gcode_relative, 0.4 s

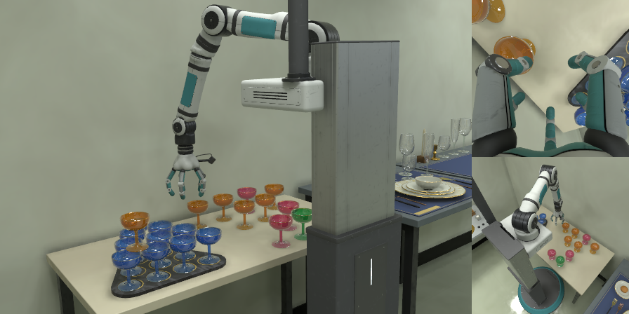R 545 200 914, -1 1 -100, -11 99 1, 100, tips 0 -58 146, 55 -18 146, 34 47 146, -34 47 146, -55 -18 147. Base. Camera -978 1059 1398, 80 -57 -20, -59 -81 -3

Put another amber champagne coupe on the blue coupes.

G91 G1 X40.4 Y-53.8 Z-35.8 A0.0 B0.0 C0.0 S100.4
